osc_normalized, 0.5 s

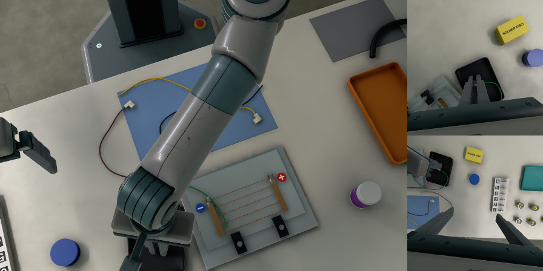R 621 -308 194, 0 0 -100, 0 -100 0, 128. L 778 -106 28, 16 -7 -98, -41 -91 0, 9. Camera 870 -48 866, -33 10 -94, 26 97 1

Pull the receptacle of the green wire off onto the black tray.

[0.000, 0.000, 0.000, 0.000, 0.000, 0.000, -1.00, 0.001, -0.001, -0.006, 0.000, 0.000, 0.000, 0.99]
